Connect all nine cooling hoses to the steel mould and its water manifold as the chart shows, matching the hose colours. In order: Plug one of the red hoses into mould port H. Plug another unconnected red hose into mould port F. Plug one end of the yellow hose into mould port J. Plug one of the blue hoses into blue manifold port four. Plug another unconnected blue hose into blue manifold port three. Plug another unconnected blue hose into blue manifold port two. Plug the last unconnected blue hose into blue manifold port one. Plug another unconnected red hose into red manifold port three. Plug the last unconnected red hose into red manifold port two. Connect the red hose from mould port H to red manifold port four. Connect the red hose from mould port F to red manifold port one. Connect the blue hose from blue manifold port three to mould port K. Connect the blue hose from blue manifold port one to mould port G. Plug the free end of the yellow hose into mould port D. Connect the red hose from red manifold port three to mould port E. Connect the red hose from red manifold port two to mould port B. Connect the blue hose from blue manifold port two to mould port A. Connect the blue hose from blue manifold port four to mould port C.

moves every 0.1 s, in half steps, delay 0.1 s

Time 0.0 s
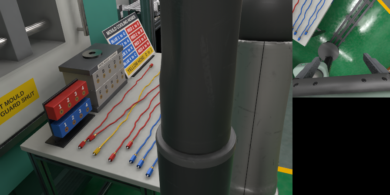C531 R571572428500600500595500532110e538528345

hold
R500504500
R500514500e500514500
R500526500e500528500
R500536500e500538500
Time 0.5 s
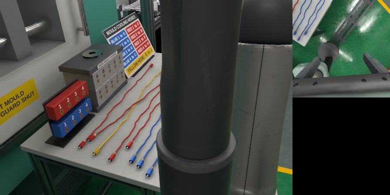C531 R571575428500600500595500532110e538529345

R500546500e499540498
R500550500e499540498
R500544500e500540500
R500540500e500540500
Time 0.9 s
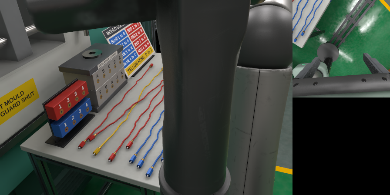C531 R571585428500600500595500532110e538538345

R500540500e500540500
R500540500e500540500
R500540500e500540500
R500538500e500540500
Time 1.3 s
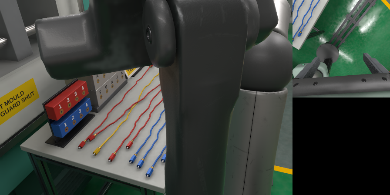C531 R571593428500600500595500532110e538547345

R500540500e500540500
R500540500e500540500
R500540500e500540500
R500538500e500540500
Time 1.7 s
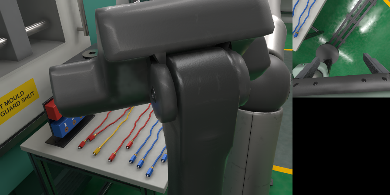C531 R571602428500600500595500532110e538556345

R500534500e500540500
R500524500e501538502
hold
hold
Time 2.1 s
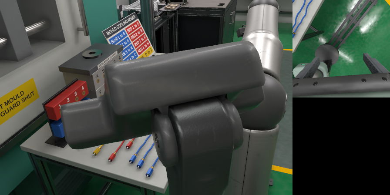C531 R571609428500600500595500532110e538564345

hold
hold
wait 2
B502498502
B506495506
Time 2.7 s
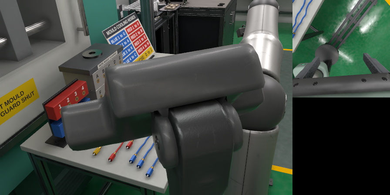C531 R571609428500600500595500532110e538565345

B511490511
B515485516
B519482520
B523478525
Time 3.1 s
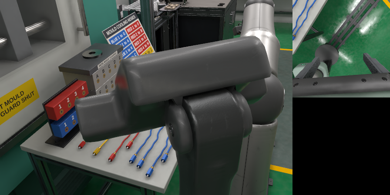C531 R570609434500600500594500535110e539565350

B526473529
B530468533
B533463536
B535459539
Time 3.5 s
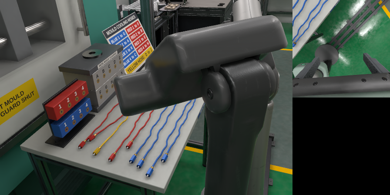C531 R567609449500600500591500541110e543565366

B536455542
B536451545
B537447547
B537444548
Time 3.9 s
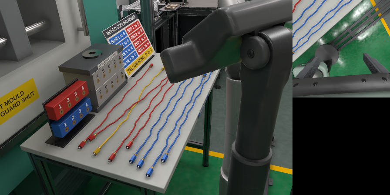C531 R561609477500600500584500554110e550565388

B536441550
B534438551
B532436551
B529435551
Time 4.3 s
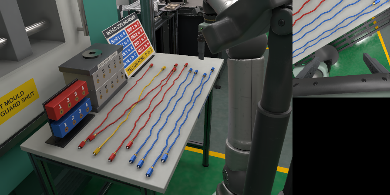C531 R555609505500600500575500566110e557565416

B526435550
B523435549
B520437548
R502500499 B517439546
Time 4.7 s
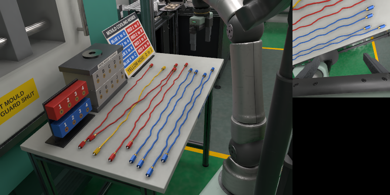C531 R550609527500600500565500576110e566565442

B513442544
B510445541
B508450538
B506454535
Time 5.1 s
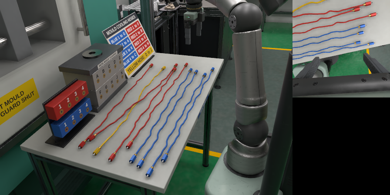C531 R546609548500600500554500584110e573565465

B504459532
B503465527
B502471523
B501476519
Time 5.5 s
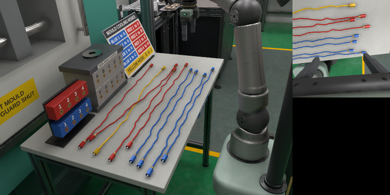C531 R542609562500600500544500590110e578565480

B500482514
B500488509
B500494505
hold
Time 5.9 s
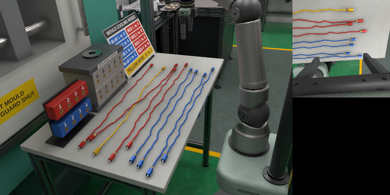C531 R540609566500600500540500592110e580565487

hold
hold
hold
R482506480501494502497
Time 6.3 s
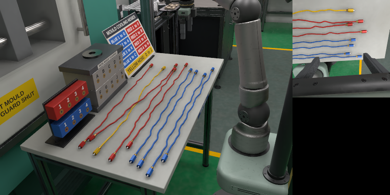C531 R540609567500600500540500592110e580565487

R462514459502486504491
R446520442504478507500
R436524432503474510494
R432524423501472511500
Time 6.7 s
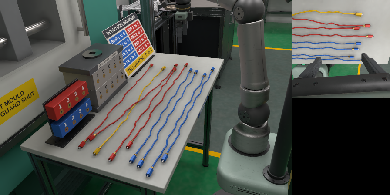C531 R533612559497600501530500595101e582564482

R429526422500472509495
R429528422500472509500
R428526421501472511494
R430526420501472511500
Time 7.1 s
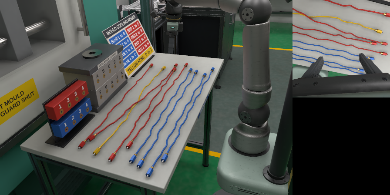C531 R519617544491600501512500599090e584562475

R429526422498472510494
R429526422498472510500
R429528422498472510494
R430526420497472511500
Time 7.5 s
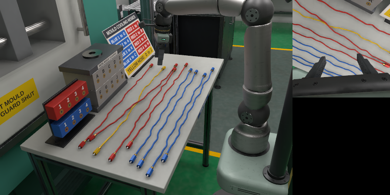C531 R501624525483598498487500599078e584562472

R428526421497472511494
R428526421497472511500
R429528422496472509494
R431528421496472509500
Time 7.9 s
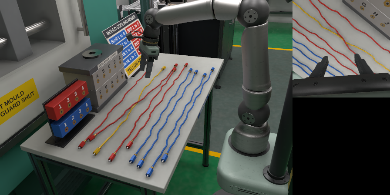C531 R487629509477597493469500595066e580563473

R430526420496472509494
R428526421494470510500
R429528422494470510494
R429526422494472510500
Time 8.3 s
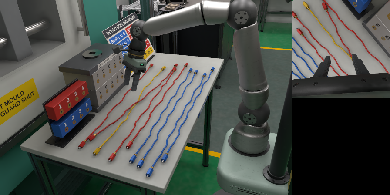C531 R469636489473595482446500584054e571564476

R430526420493472508495
R429528422493472508500
R429528422493472508494
R431526421492472506500
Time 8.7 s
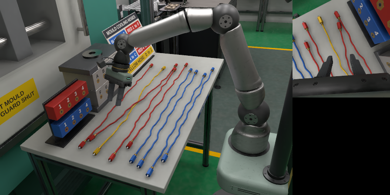C531 R456641474472592473431500572043e558569480

R432526423492472506494
R433528425492474506500
R435526430492476506500
R449520443493480504500
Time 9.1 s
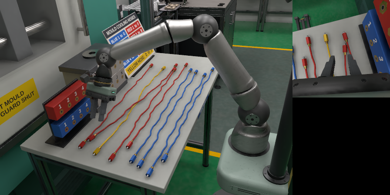C531 R438648455475589461416500554031e541578483

R466514462495486503500
R482508480
R494502494499498503497
hold
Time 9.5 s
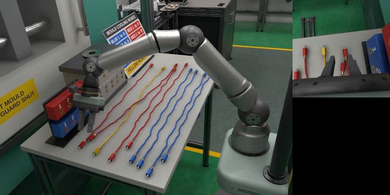C531 R430651445479587455410501544031e531585482

hold
hold
hold
R488518495
R478536489500502500503
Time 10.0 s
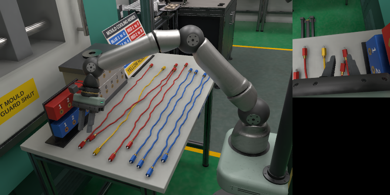C531 R430651445478587455410500544028e532585483

R478544489
R486538491
R493532495
R497526499
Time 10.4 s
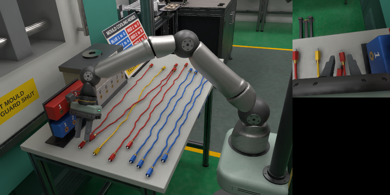C531 R426658444478587455410500545031e527589482

R500522500
R500520500500500500494
R504512498500494500500
R506504499500490500495
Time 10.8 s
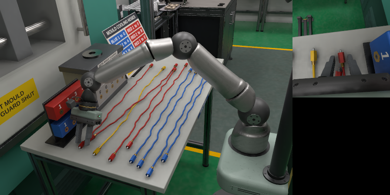C531 R426665443477587455410500544026e525590483

R506500499500490500500
R504500498500490500500
R502500499
hold
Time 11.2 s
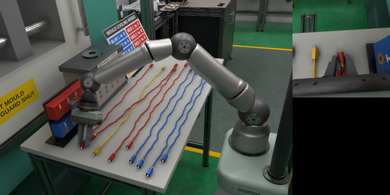C531 R427665443481587454407500537021e525592484

hold
R500500500500500500479
hold
hold
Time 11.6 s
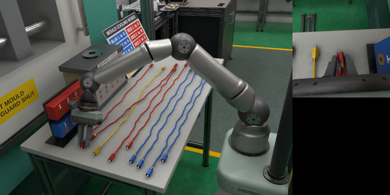C531 R427665443481587454407500537020e524592484

hold
R504486498500502500500
R511464494500504500500
R520438494500512500500
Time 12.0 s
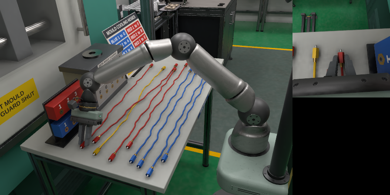C531 R427664443481587454407500537016e525591484

R527420495499520498500
R529404496499526498500
R530400497500528500500
R533400498500530500500
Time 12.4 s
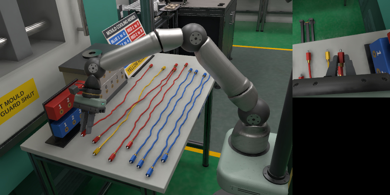C531 R432650442476586456412500548016e535581480

R534400500500530500500
R537402510500528500500
R545408524500528500500
R551420541501530497500
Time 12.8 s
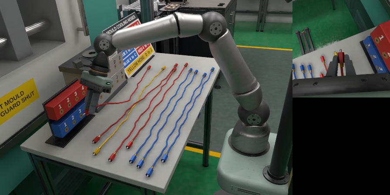C531 R440625442465586463427500568016e550572475

R557434556501530497500
R559452568500530500500
R562466578500530500500
R563478584500530500500
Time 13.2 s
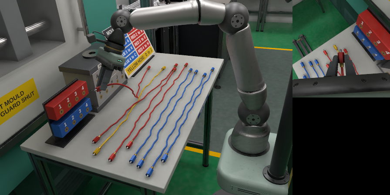C531 R452610454458586472445500583016e567565472

R561486588502528499500
R562490589502528499500
R560496590499530498500
R558506591499530498500
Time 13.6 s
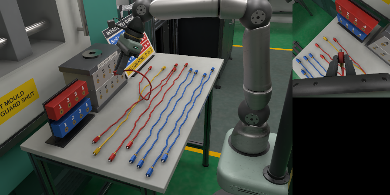C531 R466607473453586482465500594016e583562468

R550520593502530499500
R542538591502530499500
R531558583502530499500
R515574574500530500500
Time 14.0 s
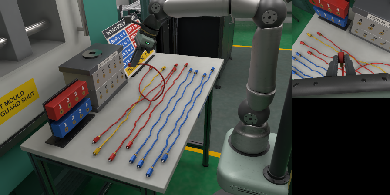C531 R478611493450586493487500599016e591562465

R505586563500532500500
R494592557502532499500
R490592553502530499500
R475588550500530500500
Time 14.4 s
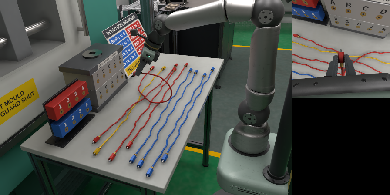C531 R479629508450587506511500599016e589562466

R454578550500530500500
R437564547500528500500
R426548540500526500500
R431532532501520502500
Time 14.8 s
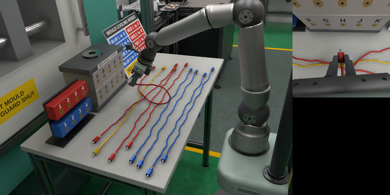C531 R470647519453587516533500594016e575564475

R444522523
R465512514
hold
hold
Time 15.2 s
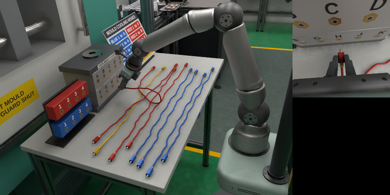C531 R459652524454587520541500591016e563567481

hold
hold
hold
R488498504
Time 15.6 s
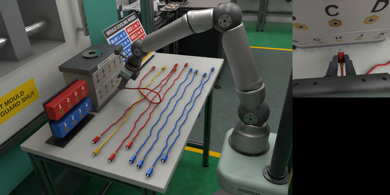C531 R458652525454587520541500591016e563567482

R477498508
R477502508
R481500508
R486498508
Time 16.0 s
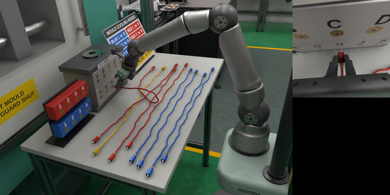C531 R454652526454587520541500591016e560569483

R486500508
R485500506
R483500507
R481500508
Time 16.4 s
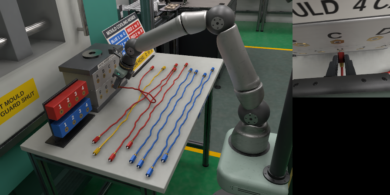C531 R452652527455587520541500591016e557570484

R480502509
R481502508
R483500507
R487498505
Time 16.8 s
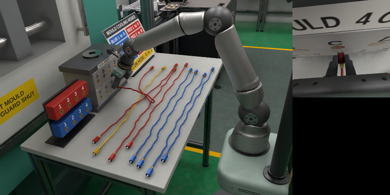C531 R450652528456587520541500591016e555571485

R493498504
R496498502
R500498500
R504498498
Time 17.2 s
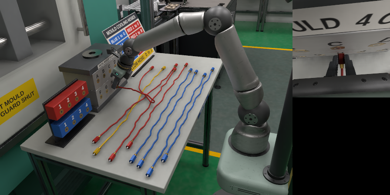C531 R450652528455587520541500591016e556571485

R505498497
hold
hold
R502500499500500500500
hold
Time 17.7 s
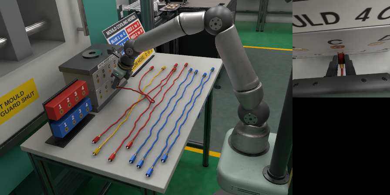C531 R450652528454586521541500591016e556570485

hold
hold
R500500500
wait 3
R500500500500500500515
R500500500500500500513
hold
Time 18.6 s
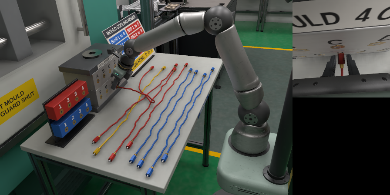C531 R450652528454586521541500591031e556571485

hold
R504496498
R514478492500498500500
R524458485500492500500
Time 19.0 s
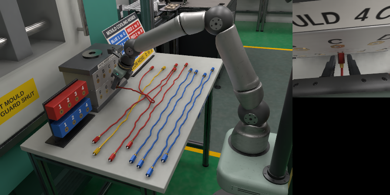C531 R451651528454586520541500591029e556570485

R523446474500480500500
R514446463500470500500
R500454450500466500500
R489466438499464498500
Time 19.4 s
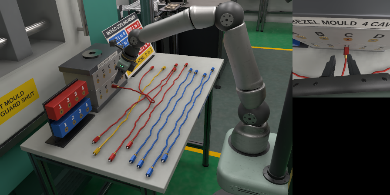C531 R455640521451586513525500597029e564567482

R484480432499464498500
R483488430500464500500
R485494429500464500500
R485498429500464500500
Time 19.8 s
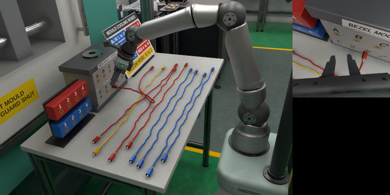C531 R451636506450587499497500600029e566567481

R485500426500464500500
R485500426498464501500
R484500427498464501500
R485504429500464500500
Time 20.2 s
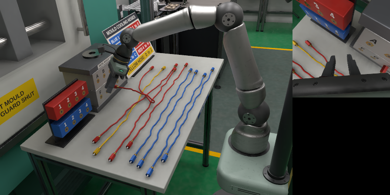C531 R448636490452586485470500595029e564567481

R484508427500466500500
R485510429500466500500
R486516428500464500500
R486522432500464500500
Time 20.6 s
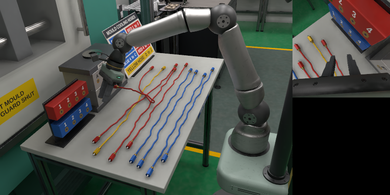C531 R445637476457587475449500586029e559569483

R486530435500464500500
R487536439500464500500
R490542444498466501500
R491542450497470499500
